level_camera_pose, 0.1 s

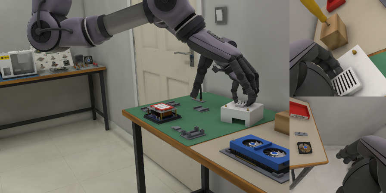R 153 173 625, 0 100 0, 96 0 -29, 96, tips 15 -12 123, 26 105 124, 5 106 125, -16 106 122, -40 102 103. L 396 396 1262, 0 100 0, -72 0 69, 38, tips 15 -21 125, 23 -74 126, 5 -74 126, -11 -40 66, -27 -37 60. Base. Camera 475, -2 26 96, 100 7 0
R538543406500600500596500471096t500500500i500500500m500500500r500500500l500500500 L599599566500600500428500569038t500500500i500500500m500500500r500500500l500500500 B500500500

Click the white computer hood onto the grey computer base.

L599599565500600500428500569020t503468489i498517496m500516494r500500497l500500497
